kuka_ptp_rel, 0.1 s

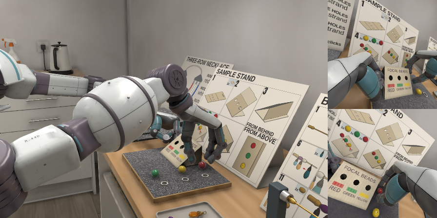R joints 116 19 -68 84 -120 75 -150, 876 98 56, -1 -1 -100, 86 52 -1, 29, tips 22 32 154, 30 81 155, 6 82 155. L joints 91 68 -62 125 27 -51 127, 775 217 31, 48 -67 -57, -81 -59 0, 0, tips 30 -55 100, 26 -60 154, 8 -55 93. Torso joints 280. Base. Camera 977 -748 419, -23 94 -26, 97 24 0

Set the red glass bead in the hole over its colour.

R: PTP_REL {A1 -0.20, A2 0.04, A3 -0.12, A4 0.10, A5 -0.17, A6 -0.18, A7 0.10}
R: GRIP(19.7)
R: SET_thumb({thumb_x 0.0, thumb_y 1.4, thumb_z 0.0})
R: SET_index({index_x 0.0, index_y -1.8, index_z 0.0})
R: SET_middle({middle_x 0.0, middle_y -1.8, middle_z 0.0})
